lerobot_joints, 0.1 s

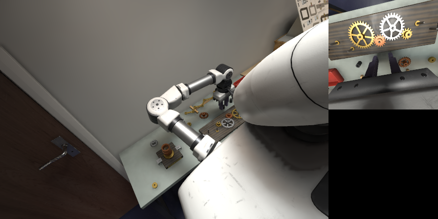R joints -16 105 87 115 74 86 82, 556 -301 88, -1 -1 -100, 2 100 -1, 29. Torso joints 507. Base. Camera 148 202 746, 68 -26 -68, -56 -79 -26
{"j1.pos": -15.8, "j2.pos": 105.3, "j3.pos": 86.6, "j4.pos": 115.4, "j5.pos": 74.5, "j6.pos": 86.1, "j7.pos": 81.5, "grip.pos": 27, "t1.pos": 506.8, "forward.pos": 0.0, "left.pos": 0.0, "turn_left.pos": 0.0}

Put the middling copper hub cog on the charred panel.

{"j1.pos": -21.6, "j2.pos": 104.3, "j3.pos": 86.6, "j4.pos": 113.5, "j5.pos": 75.3, "j6.pos": 87.1, "j7.pos": 89.4, "grip.pos": 27, "t1.pos": 506.8, "forward.pos": 0.0, "left.pos": 0.0, "turn_left.pos": 0.0}
